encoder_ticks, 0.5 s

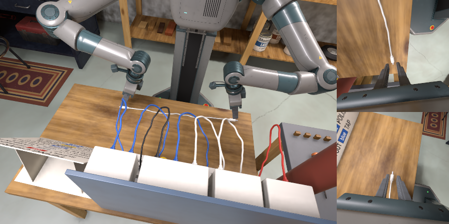R joints 74 45 -105 127 -118 97 -7, 437 -289 61, 2 -35 -94, -100 -7 0, 26. L joints 56 40 -85 130 -120 113 2, 402 244 61, -2 34 -94, -100 -7 0, 26. Torso joints 738. Base. Camera 1005 -23 800, -59 -5 -80, -17 98 6
2892,2563,851,3498,703,3148,1968,26,2689,2507,1084,3527,682,3335,2067,26,738,0,0,2048

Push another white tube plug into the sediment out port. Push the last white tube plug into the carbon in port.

2866,2558,841,3466,674,3120,1961,26,2702,2508,1022,3496,655,3278,2064,26,738,0,0,2048
